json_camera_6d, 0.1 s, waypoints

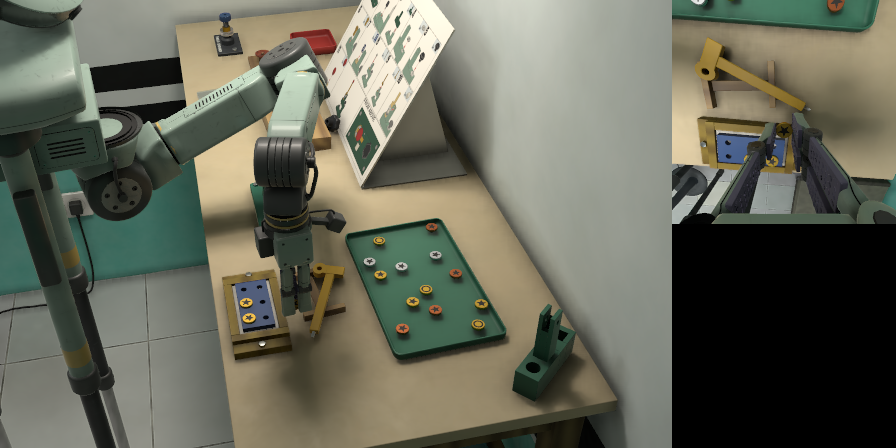R -65 112 1287, 3 80 60, 30 57 -77, 20. Base. Camera 939, -2 -79 -61
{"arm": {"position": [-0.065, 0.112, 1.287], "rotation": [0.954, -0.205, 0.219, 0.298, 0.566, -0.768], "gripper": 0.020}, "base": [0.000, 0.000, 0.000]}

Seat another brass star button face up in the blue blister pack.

{"arm": {"position": [-0.111, 0.123, 1.298], "rotation": [0.960, -0.190, 0.207, 0.280, 0.576, -0.768], "gripper": 0.016}, "base": [0.000, 0.000, 0.000]}
